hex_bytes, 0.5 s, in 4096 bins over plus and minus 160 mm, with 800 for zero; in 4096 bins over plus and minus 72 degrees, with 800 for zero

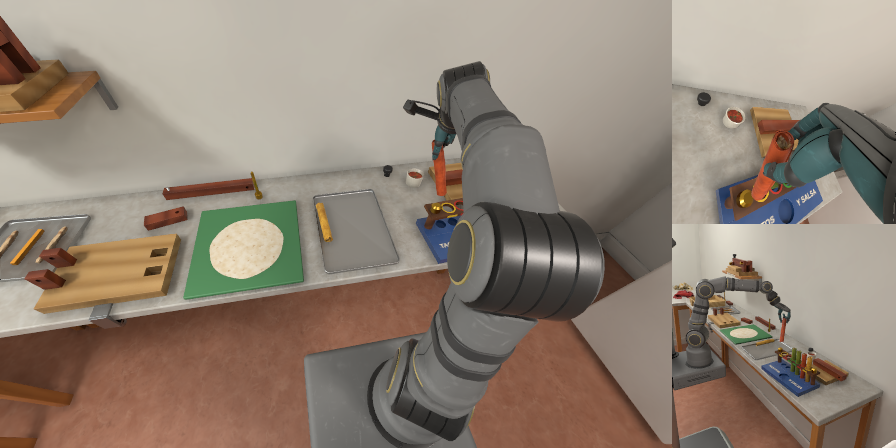R 241 366 531, -6 100 6, 61 -1 80, 10, tips 12 23 105, 13 55 106, 6 36 57. Base. Head -10 50. Camera 630, 0 77 64, 100 0 0

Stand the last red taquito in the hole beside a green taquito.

7148987DA7B2898A27FFF800800800800800800800800800800800800800800
